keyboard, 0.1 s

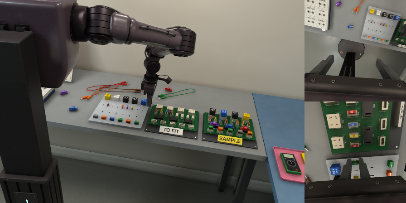R 32 767 1235, 0 100 0, -17 0 -98, 18. L -308 410 1141, 0 100 0, 100 0 -5, 110. Base. Camera 824, 3 52 85, 100 -6 0

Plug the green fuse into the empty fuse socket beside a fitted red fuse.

R> d22 s5 x18
